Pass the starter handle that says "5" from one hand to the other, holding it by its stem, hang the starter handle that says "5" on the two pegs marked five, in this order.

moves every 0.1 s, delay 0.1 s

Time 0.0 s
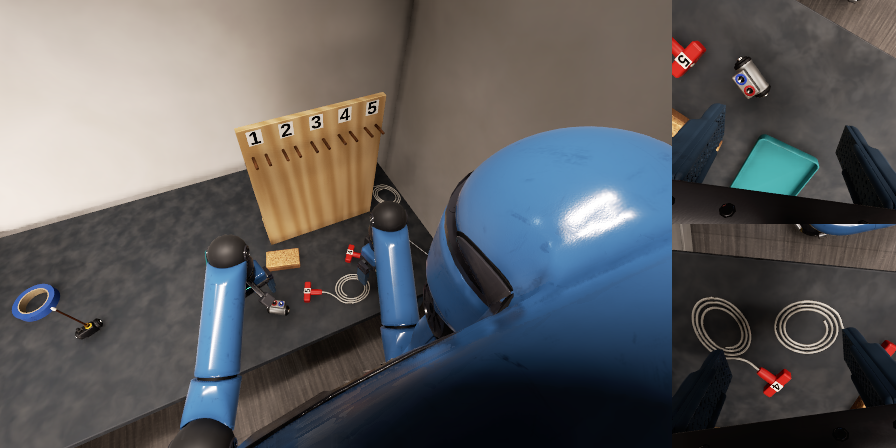C554 R526693344500600500422500438094e532659268 L446692323500600500422500438094e447650244

hold
R496502500500504502500
R489505501500510505500
R483508502499517508500
R478511502498522510500
R475513502496526512500
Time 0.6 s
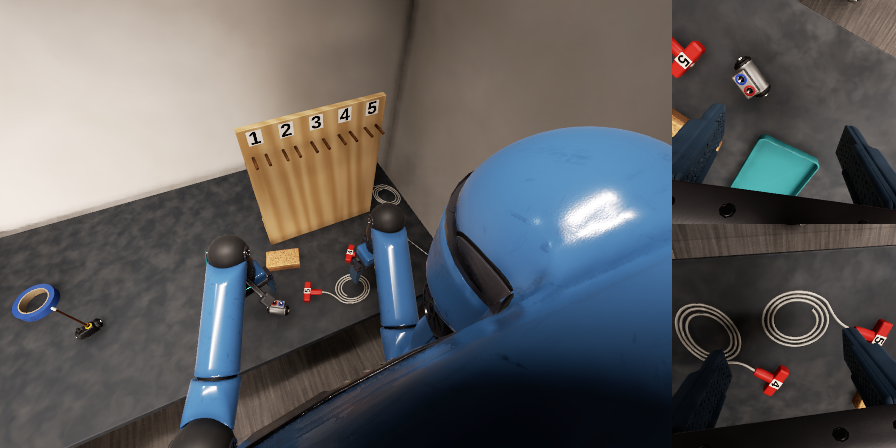C554 R519696344489599500410490458094e532659268 L446692323500600500422500438094e447650245

R473513502495528513500
R472512503493529513500
R472512502491529513500
R473511502490529513500
R475510501489529513500
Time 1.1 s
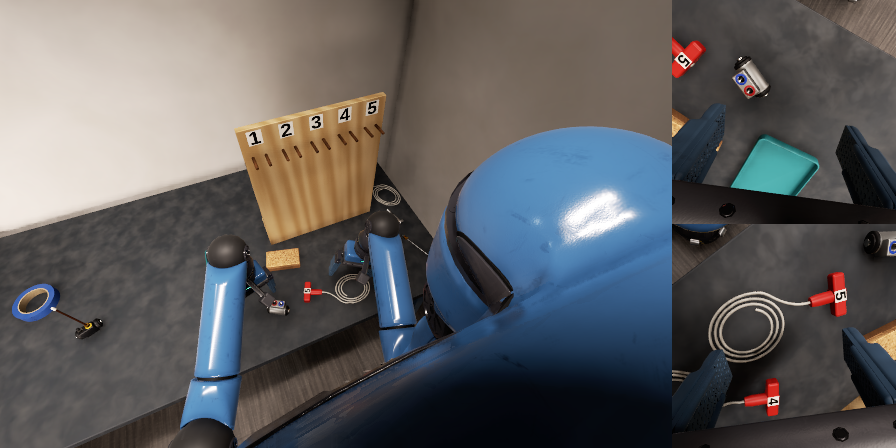C554 R504703346465594498407466514094e532659268 L446692323500600500422500438094e447650245

R475510501488528513500
R476509501486527512500
R476509501485527511500
R477508501484527511500
R478508501483526511500
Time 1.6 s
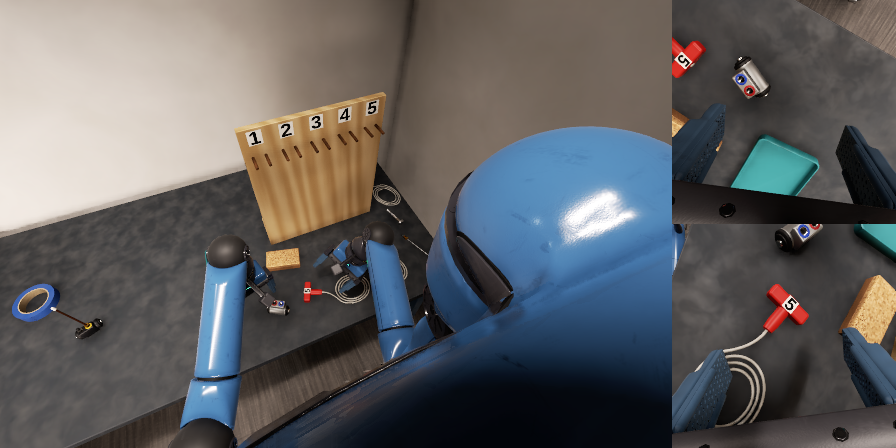C554 R491709346445583498437460567094e533659268 L446692323500600500422500438094e447650245

R479508502482525511500
R479508501481525511500
R479507501480524510500
R481506501481522509500
R484505501483519508500
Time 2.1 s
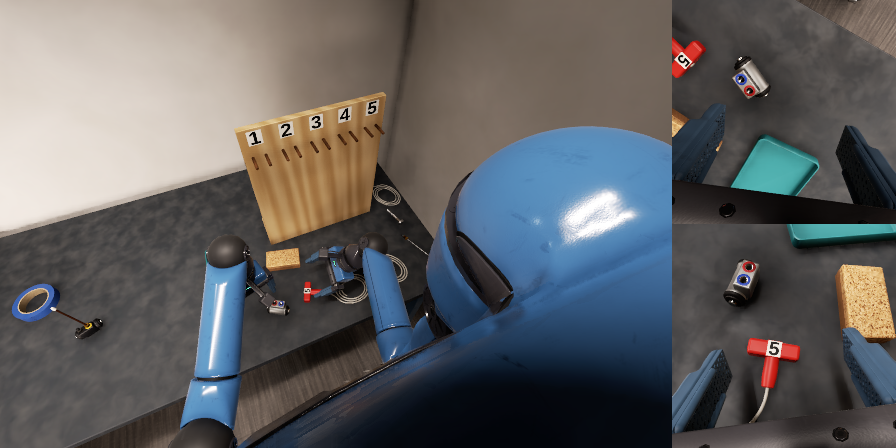C554 R480712347430571499478480595094e532659269 L446692323500600500422500438094e447650245

R488505501486516507500
R491503501489512505500
R494502500493507503500
hold
hold
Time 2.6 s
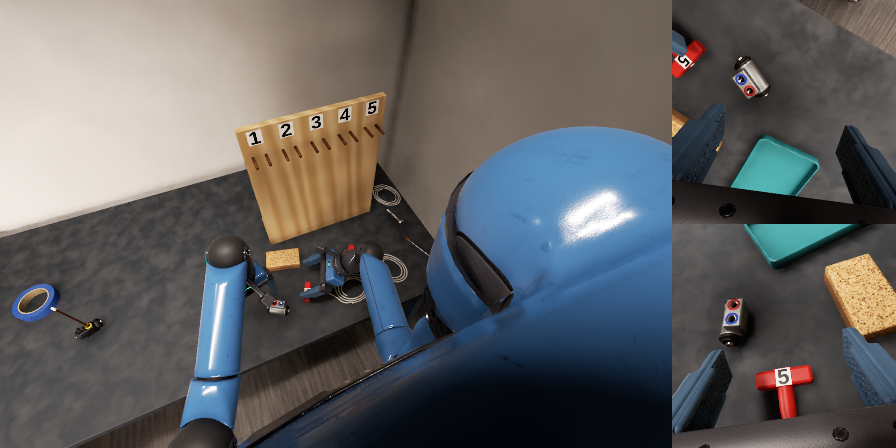C554 R475715348423564501502500600094e532659270 L446692323500600500422500438094e447650245

R501501499500500500460
R506510496500500500460
R511519494500499500460
R510524495
R507525497500500500462
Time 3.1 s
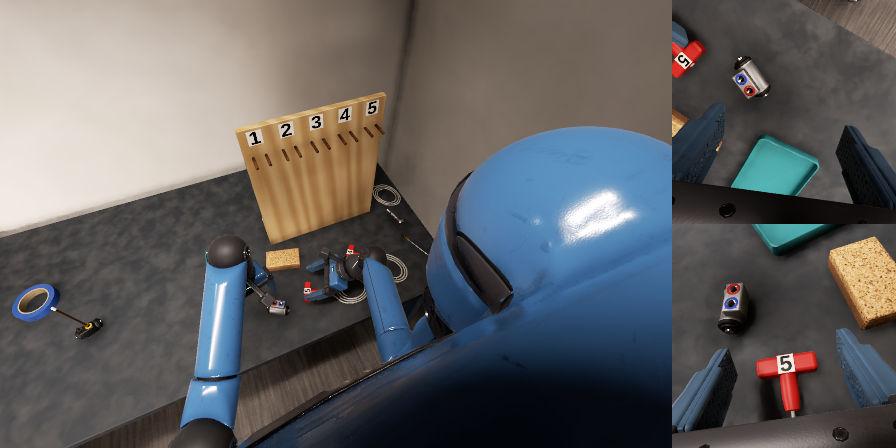C554 R478720346423564501501500600077e532659270 L446692323500600500422500438094e447650245

R504522498
R502517499
R501512500
R500508500
hold
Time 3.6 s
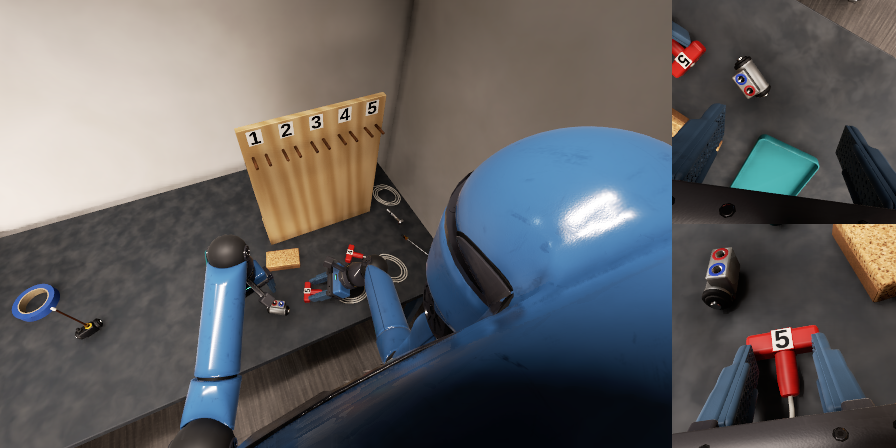C554 R480731346423564501501500600046e532659273 L446692323500600500422500438094e447650244

hold
hold
R500500499500500500460
R500500499500500500460
R500500500500500500460
hold
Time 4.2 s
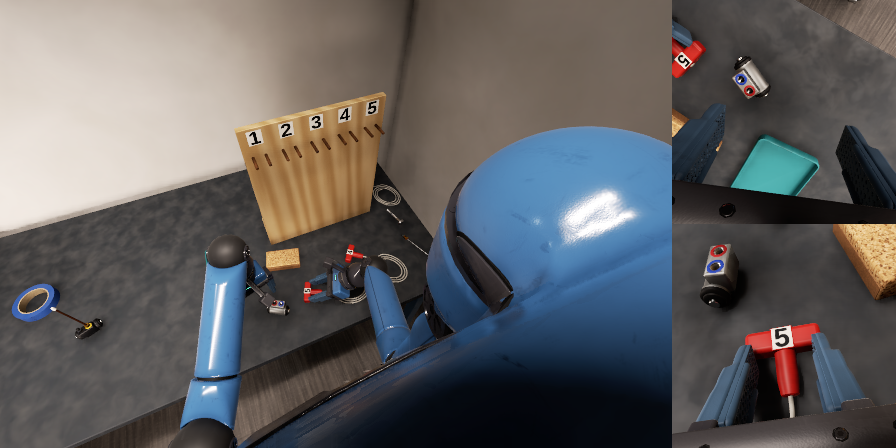C554 R479731345423564501501500600039e532659273 L446692323500600500422500438094e447650245

R500499500500500500461
hold
hold
hold
R500495500 L503497498501498497460
R499487501 L508492495502493493460
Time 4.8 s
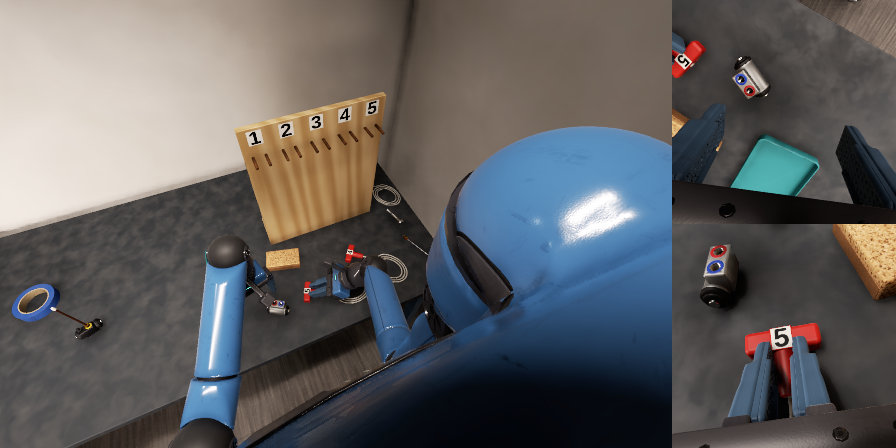C554 R479730345423564501501500600016e532659272 L446692323501600500422500438094e447650244

R497477501499501502500 L511488492503489488460
R496469500498502503500 L514485491504487485460
R492461500496504506500 L516483490504485482465
R485454501494506511500 L518480489503483479500
R479450502490507516500 L517478490502482477500
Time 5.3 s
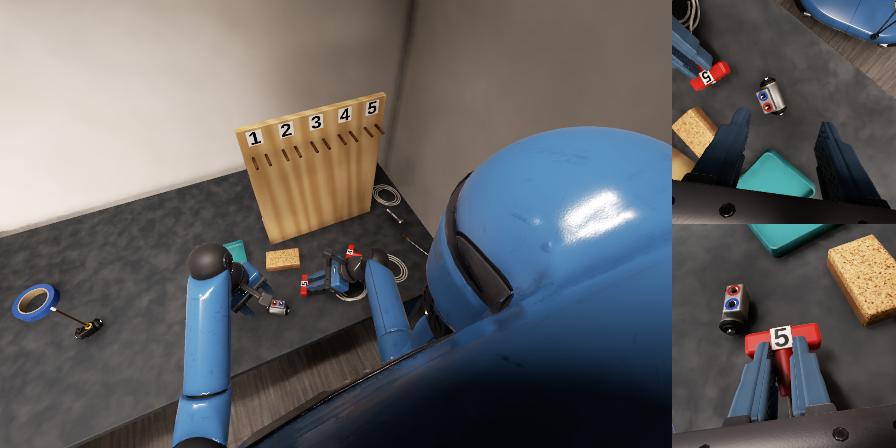C554 R477714346419559502506505600016e533659268 L454685318526596509442523422042e445654236

R476449502487508520500 L517477492501481475500
R474449503486507522500 L516476493500481473500
R474448502485506523500 L514476494499481473500
R475447502484505523500 L512476496498482472500
R476447502483503523500 L510476497497483472500
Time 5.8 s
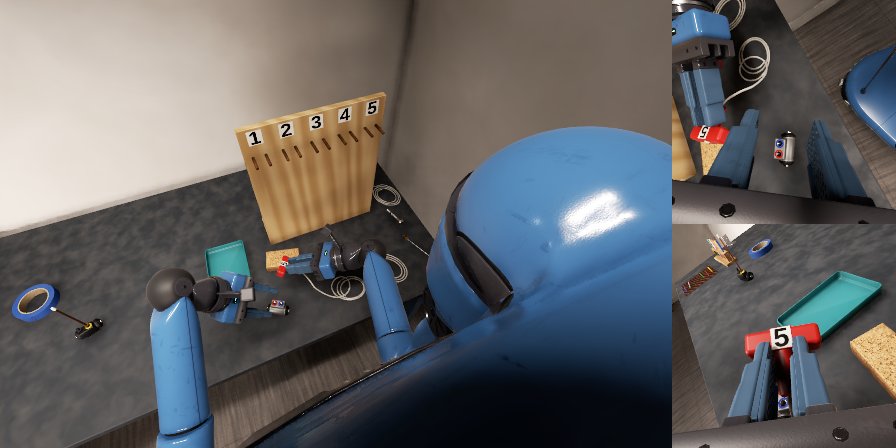C554 R463687347403526503512533594016e533659268 L462672314562574526490540409042e443657225

R477447501483501523500 L507476499496484472500
R478447501484500523500 L504477501496484471500
R479447501484499523500 L502478502495485471500
R480447501484497523500 L499478503495486471500
R482448501484496522500 L496479505495486471500
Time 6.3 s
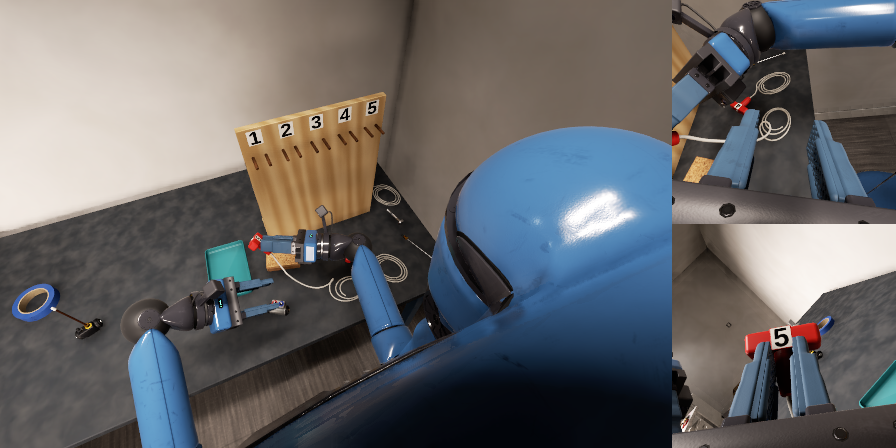C554 R451658348401485501491561579016e532659271 L465659314582537543536524410042e443658216

R483450502485496521500 L494480507495487470500
R486455501487496519500 L492481508495487470500
R488462501489496516500 L489482509495488470500
R491470501491496513500 L486483510496488470500
R494478501493497509500 L483485512496488470500
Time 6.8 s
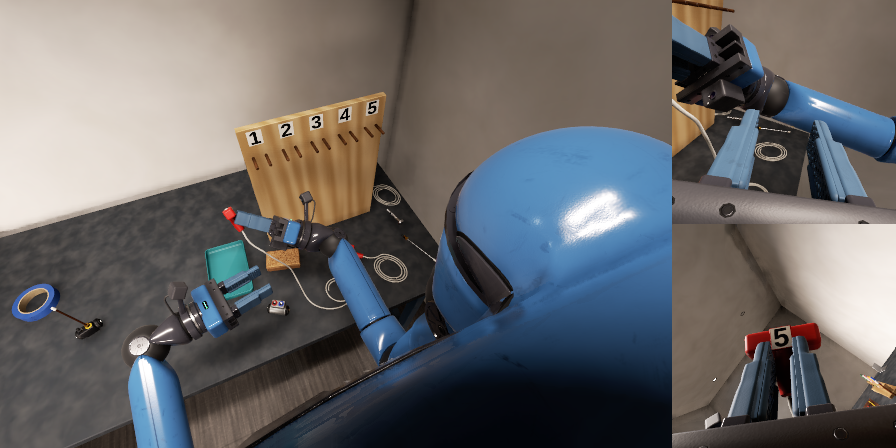C554 R443634348412452501463570560016e530659276 L460648318579496561561487421042e446659209

R497487501495498506500 L480487513496489470500
R499494500 L477489514496489469500
L475490516496489470500
L474492517496490471500
L478493521497491474500
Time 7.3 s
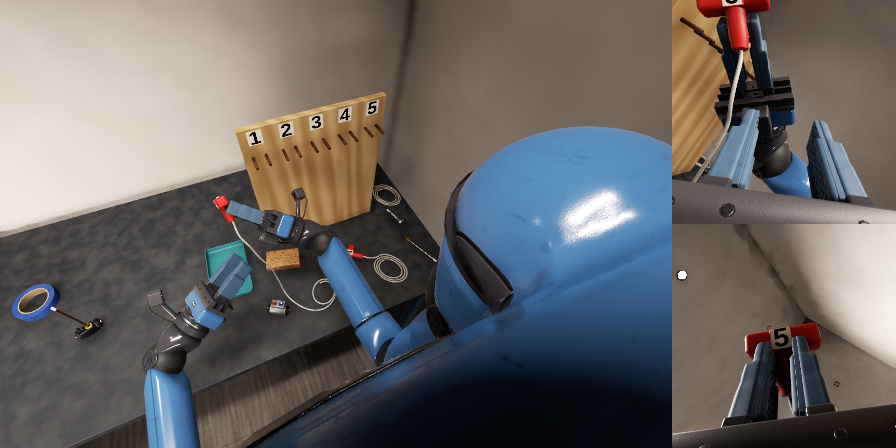C554 R442629349416446502456571555016e529659277 L448641326552463577556446437042e447659207

L484492527498492480500
L493489529498494487500
L501488527499497493500
R500500500 L506488522
L506490517
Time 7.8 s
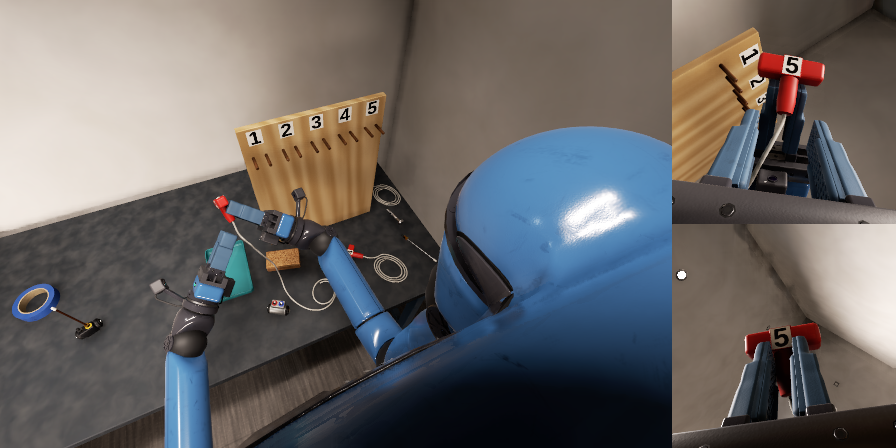C554 R442629348416446502456571555016e529659277 L443637339532455583544430444042e445659214

L505492512500500500500
L504495507
L502497504
hold
L500499500
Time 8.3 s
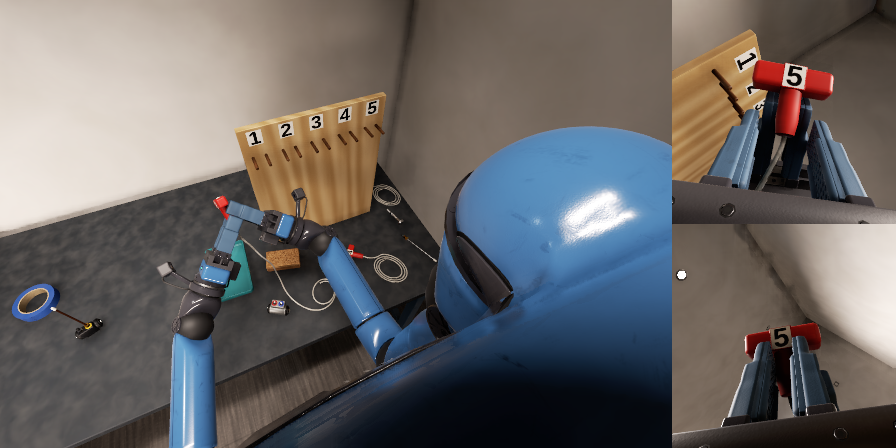C554 R442629349416446502456571556016e529659277 L445634345532454583544430444042e444658219

hold
hold
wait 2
L501499500
hold
hold
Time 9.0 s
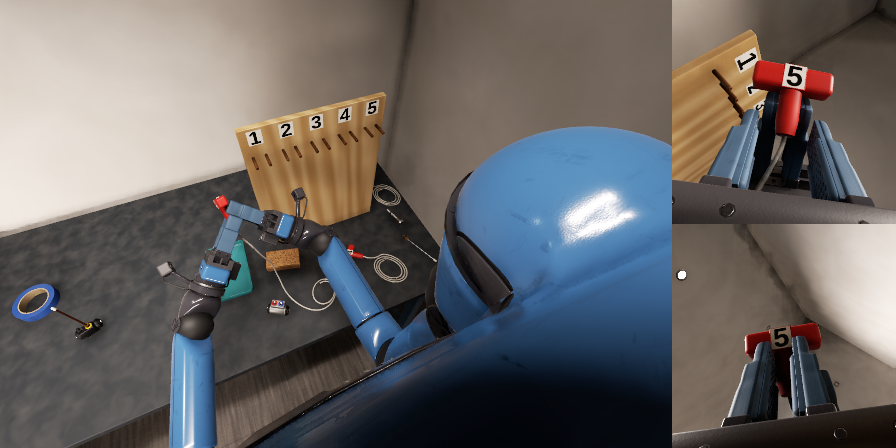C554 R442629349416446502456571555016e529659277 L445634345532455583544429444042e444658219

L500499499
L500499499500500500460
L500500499500499499460
L500500500500499499460
L500499500500500500460
hold
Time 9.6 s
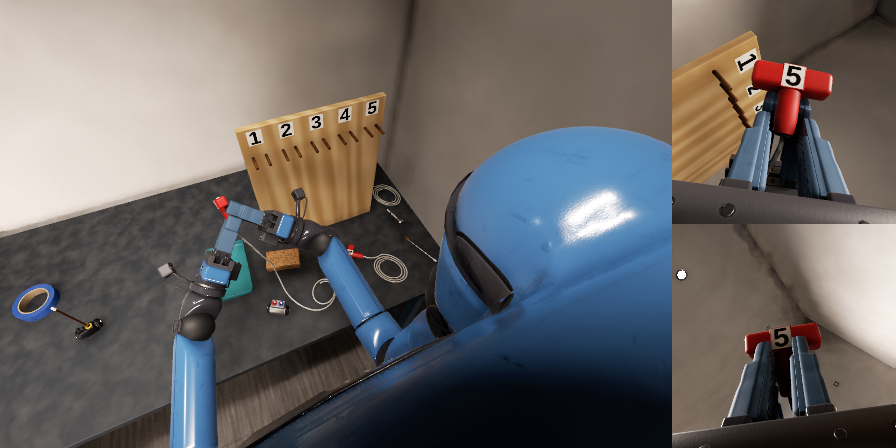C554 R442629348416446502456571555016e529659277 L445633345531454583544429445019e445658218

hold
hold
hold
R500500500500500500526
hold
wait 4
